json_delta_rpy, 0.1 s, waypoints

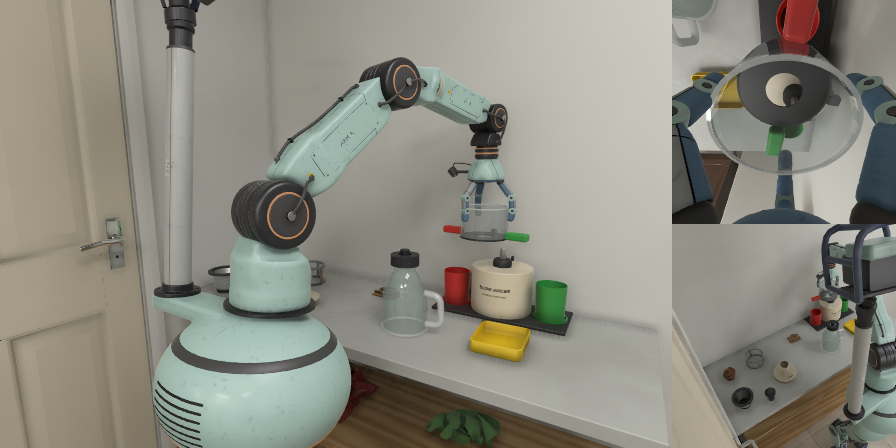R 583 -199 277, 0 0 -100, 88 -48 0, 116, tips 0 -66 147, 57 34 147, -56 34 147. Base. Camera -547 -523 449, 80 58 -17, 58 -81 -2

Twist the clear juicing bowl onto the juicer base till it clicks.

{"arm": {"position": {"x": 14.5, "y": -32.7, "z": -10.3}, "rotation": {"roll": -0.1, "pitch": -0.5, "yaw": 5.7}, "grip": 0.71, "thumb": {"thumb_x": 0.0, "thumb_y": 47.9, "thumb_z": -7.4}, "index": {"index_x": -60.9, "index_y": -37.0, "index_z": -20.0}, "middle": {"middle_x": 59.6, "middle_y": -36.5, "middle_z": -19.9}}, "base": {"forward": 0.1, "left": -0.3, "turn_left": 0.0}}
